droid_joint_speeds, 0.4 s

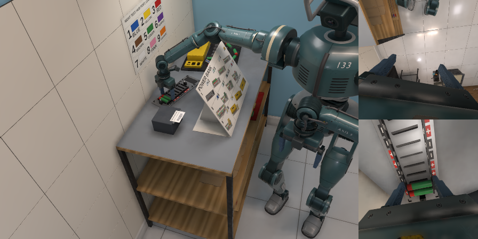R joints 45 92 -78 55 111 -64 -40, 255 -734 32, 0 -1 -100, 1 100 -1, 71. L joints 87 26 -75 106 91 -104 79, 411 67 223, 0 0 -100, 0 100 0, 110. Torso joints 414. Base. Camera 1098 275 1044, -49 -55 -68, -66 74 -13

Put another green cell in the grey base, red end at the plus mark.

[0.07, 0.24, 0.14, 0.20, -0.09, -0.20, 0.13, 0.35, 0.00, 0.00, 0.00, 0.00, 0.00, 0.00, 0.00, 0.00, 0.000, 0.000, 0.000, 0.000]
